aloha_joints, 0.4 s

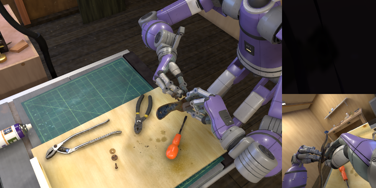R joints 84 32 -55 119 37 -34 101, 512 106 1055, -3 97 -24, 99 7 15, 6, tips 13 35 124, 23 57 125, 6 55 125, -10 43 56. L joints 74 25 6 82 117 -98 -74, 524 164 1056, 21 -82 -53, 31 57 -76, 19, tips 14 -32 124, 23 -66 125, 7 -66 124, -10 -43 55. Torso joints 357. Camera 892 459 1618, -37 -55 -75, -84 55 1
[1.290, 0.440, 0.104, 1.438, 2.035, -1.712, -1.284, 0.19, 0.014, -0.032, 0.124, 0.023, -0.066, 0.125, 0.007, -0.066, 0.124, -0.010, -0.043, 0.055, 1.462, 0.562, -0.956, 2.073, 0.649, -0.601, 1.770, 0.07, 0.013, 0.035, 0.124, 0.023, 0.057, 0.125, 0.006, 0.055, 0.125, -0.010, 0.043, 0.056, 0.357]

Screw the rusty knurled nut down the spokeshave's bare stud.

[1.292, 0.440, 0.102, 1.441, 2.033, -1.713, -1.284, 0.04, 0.014, -0.057, 0.114, 0.022, -0.053, 0.121, 0.006, -0.058, 0.122, -0.010, -0.042, 0.056, 1.552, 0.482, -0.887, 2.084, 0.839, -1.035, 2.093, 0.00, 0.017, 0.048, 0.120, 0.022, 0.053, 0.123, 0.006, 0.051, 0.123, -0.010, 0.043, 0.056, 0.357]
